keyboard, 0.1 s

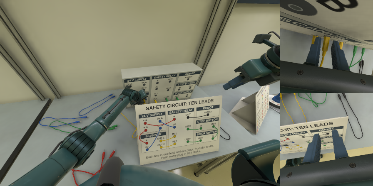R 340 223 307, -9 91 41, 97 0 23, 24. L 25 496 518, 39 72 57, 81 -56 16, 22. Base. Head -13 40. Camera 586, 0 64 77, 100 0 0

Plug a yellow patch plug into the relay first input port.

L> a2 r5 s3
